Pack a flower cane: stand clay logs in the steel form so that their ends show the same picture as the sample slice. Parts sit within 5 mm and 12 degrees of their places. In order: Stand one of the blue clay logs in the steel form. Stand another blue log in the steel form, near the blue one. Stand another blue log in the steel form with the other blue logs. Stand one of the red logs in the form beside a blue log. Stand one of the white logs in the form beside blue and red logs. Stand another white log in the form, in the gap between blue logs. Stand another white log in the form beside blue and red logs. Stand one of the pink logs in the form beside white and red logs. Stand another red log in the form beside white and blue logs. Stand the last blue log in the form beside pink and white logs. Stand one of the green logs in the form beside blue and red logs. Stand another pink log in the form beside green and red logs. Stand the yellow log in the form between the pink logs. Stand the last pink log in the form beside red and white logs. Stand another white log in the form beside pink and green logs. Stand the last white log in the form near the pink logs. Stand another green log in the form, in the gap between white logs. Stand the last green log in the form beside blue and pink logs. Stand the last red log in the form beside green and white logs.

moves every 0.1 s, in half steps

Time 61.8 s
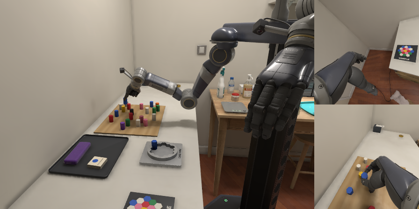C520 R453600556448585507514500599008t515532624i516564625m507545563r490542556l478541551e545592528 L553540344500600500579500561096t515512623i521394624m504394625r487393622l472396602e637535349

R554500411500470500500
R554500411499470497500
R552500410499470497500
R552502410500470500500
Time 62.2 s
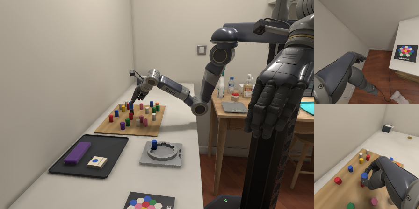C520 R465599536448585496491500600008t515532624i516564625m507545563r490542556l478542551e557599521 L553541344500600500579500561096t515512623i521394624m504394625r487393622l472396602e637535349

R551502412500470500500
R551500412500470500500
R550500413500470500500
R550500413498468499500
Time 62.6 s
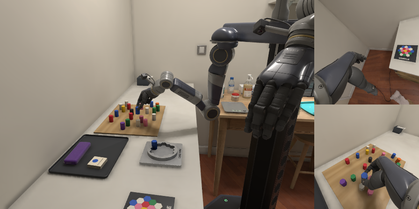C520 R476600516450585484469500595008t515532624i516564625m507545563r490542556l478542551e570603514 L553541344500600500579500561096t515512623i521394624m504394625r487393622l472396602e637535349

R550500413498470499500
R550500413500470500500
R550500413500470500500
R551500412498472499500
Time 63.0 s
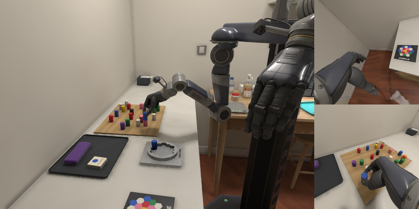C520 R487600496455585473448500586008t515532624i516564625m507545563r490542556l478542551e583603508 L553541344500600500579500561096t515512623i521394624m504394625r487393622l472396602e637535349

R550500413497472501500
R549500415499474502500e541496489
R550500413500474500500t502511497r500501500e530496494
R550500413500476500500e518496502
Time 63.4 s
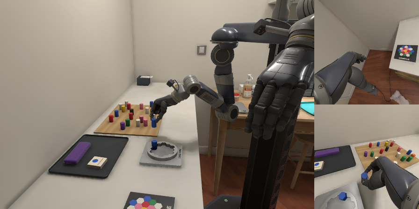C520 R498600476461585465432500574008t515532624i516564625m507545563r490543556l478542551e592603506 L554541344500600500579500561096t515512623i521394624m504394625r487393622l472396602e637535349

R547502414498476499500e509498508
R545506422498478499500
R535518439500484500500
R520536466500490500500
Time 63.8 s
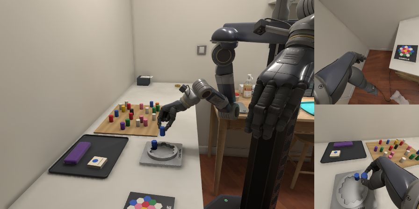C520 R507603460467585460423500563008t516532624i516564625m507545563r490543556l478542551e594602508 L553541344500600500579500561096t515512623i521394624m504394625r487393622l472396602e637535349

R509542487
R504534498498498499500
R501520503
R501508503
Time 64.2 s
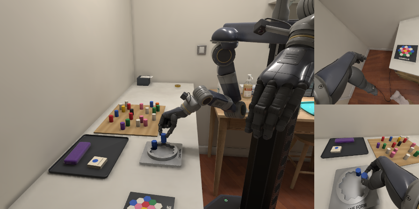C520 R508609459468585459422500562008t516532624i516564625m507545563r490543556l478542551e602600507 L554541344500600500579500561096t515512623i521394624m504394625r487393622l472396602e637535349

hold
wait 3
R499500504
hold
hold
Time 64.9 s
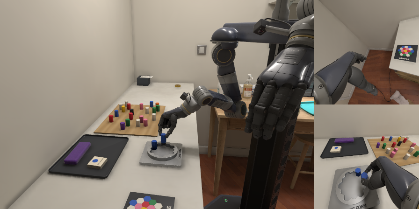C520 R508609459468585459422500562008t516532624i516564625m507545563r490543556l478542551e602600506 L554541344500600500579500561096t515512623i521394624m504394625r487393622l472396602e637535349

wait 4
R502506504500502500500
R504512505500504500500
R502514504500504500500
R501514503
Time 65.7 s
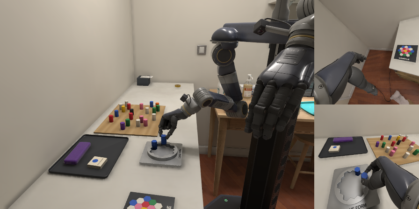C520 R508612459467585460423500564008t516532624i516564625m507545563r490543556l478542551e604599506 L554541344500600500579500561096t515512623i521394624m504394625r487393622l472396602e637535349

R501510503
R501508503
R501510506
R503512507
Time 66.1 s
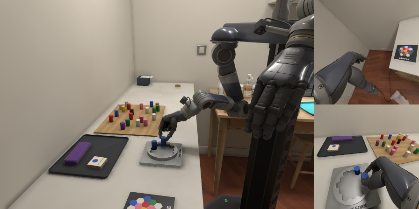C520 R508614460467585460423500564008t516532624i516564625m507545563r490543556l478542551e606598506 L553541344500600500579500561096t515512623i521394624m504394625r487393622l472396602e637535349

R501510506
R501506503
hold
hold
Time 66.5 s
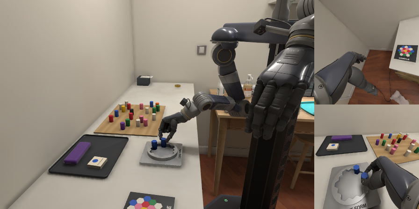C520 R508616460467585460423500564008t516532624i516564625m507545563r490543556l478542551e607598506 L553541344500600500579500561096t515512623i521394624m504394625r487393622l472396602e637535349

hold
Rt500506499i500494499
Rt500499500i500499500
Rt500499500i500501500
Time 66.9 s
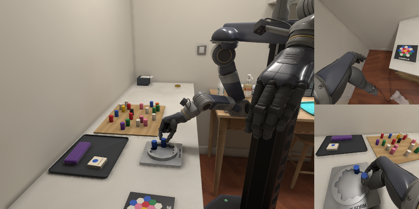C520 R508616460467585460423500564010t515530625i515564626m507545563r490543556l478542551e607598506 L554541344500600500579500561096t515512623i521394624m504394625r487393622l472396602e637535349

Rt500497500i500503500
Rt500497500i500504500
Rt500494500i500506500m500500502r500499502l500499501
R501500503i500504500m500498506r500500504l501498505
